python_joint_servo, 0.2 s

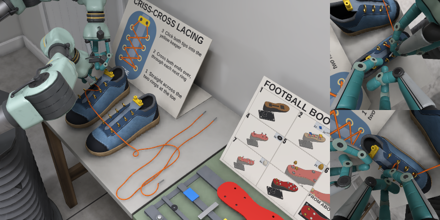R joints 114 7 -102 102 -111 68 38, 489 126 131, 34 35 -87, -64 -59 -49, 7, tips 0 24 114, 5 1 144, -5 1 144. L joints 103 42 -92 85 -87 101 -135, 519 163 146, -12 -46 -88, -82 -45 35, 21, tips 0 -28 102, 12 -7 147, -12 -7 147. Torso joints 202. Base. Camera 461 -954 1000, 18 69 -70, 97 -26 0
right.servo_j([1.983, 0.124, -1.772, 1.784, -1.938, 1.190, 0.657])
right.gripper.move(0.007)
right.move_thumb(0.000, 0.024, 0.114)
right.move_index(0.005, 0.001, 0.144)
right.move_middle(-0.005, 0.001, 0.144)
left.servo_j([1.802, 0.732, -1.598, 1.488, -1.527, 1.763, -2.351])
left.gripper.move(0.021)
left.move_thumb(0.000, -0.028, 0.102)
left.move_index(0.012, -0.007, 0.147)
left.move_middle(-0.012, -0.007, 0.147)
torso.move(0.202)
base.move(0.000, 0.000, 0.000)

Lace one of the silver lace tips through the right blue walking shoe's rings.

right.servo_j([1.984, 0.089, -1.777, 1.761, -1.921, 1.209, 0.644])
right.gripper.move(0.018)
right.move_index(-0.014, -0.001, 0.132)
right.move_middle(0.014, -0.001, 0.132)
left.servo_j([1.801, 0.751, -1.599, 1.496, -1.530, 1.763, -2.378])
left.move_thumb(0.000, -0.028, 0.101)
left.move_index(0.012, -0.008, 0.147)
